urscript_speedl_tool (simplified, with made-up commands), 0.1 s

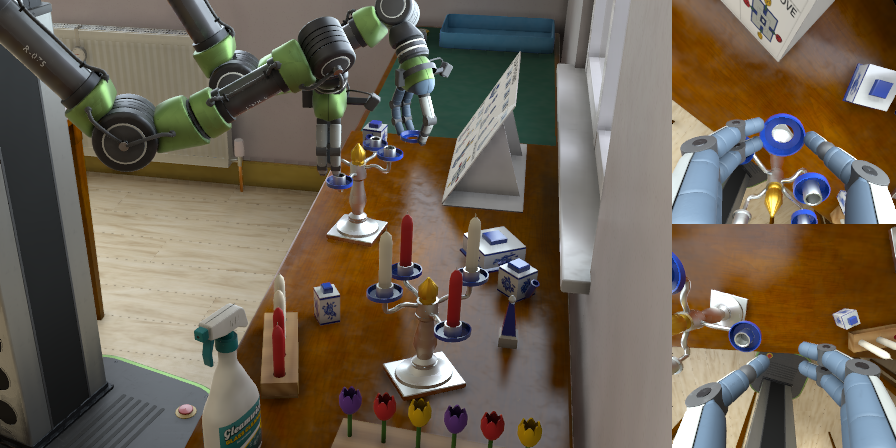R -12 634 1432, 0 100 0, -5 0 -100, 31, tips 0 -24 145, 12 24 146, -12 23 146. L 150 659 1631, 0 100 1, 47 1 -88, 43, tips 0 30 145, 12 -29 146, -12 -30 146. Base. Camera 1578, 0 47 88, 100 0 0

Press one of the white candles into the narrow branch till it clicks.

right: speedl(in_tool([-0.022, 0.186, 0.003, 0.01, 0.01, 0.70]), a=5)
right: rq_move(206)
right: set_thumb([0.000, 0.026, -0.012])
right: set_index([0.000, -0.024, -0.008])
right: set_middle([0.000, -0.023, -0.008])
left: speedl(in_tool([-0.121, -0.141, -0.093, -0.03, -0.01, -0.36]), a=5)
left: rq_move(198)
left: set_thumb([0.000, 0.000, 0.000])
left: set_index([0.000, 0.000, 0.000])
left: set_middle([0.000, 0.000, 0.000])
set_base([0.000, 0.000, 0.00])
